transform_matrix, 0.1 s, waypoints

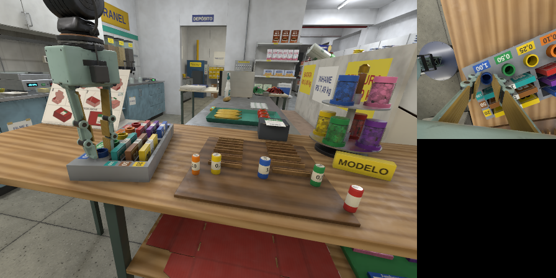R 593 -105 72, 0 0 -100, 95 -32 0, 35. Camera 189 -479 275, 92 17 -34, 20 -98 4
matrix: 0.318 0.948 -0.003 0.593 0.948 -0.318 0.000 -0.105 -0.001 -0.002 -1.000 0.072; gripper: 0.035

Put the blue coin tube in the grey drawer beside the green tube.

matrix: 0.327 0.945 -0.004 0.593 0.945 -0.327 -0.003 -0.105 -0.004 -0.003 -1.000 0.070; gripper: 0.025
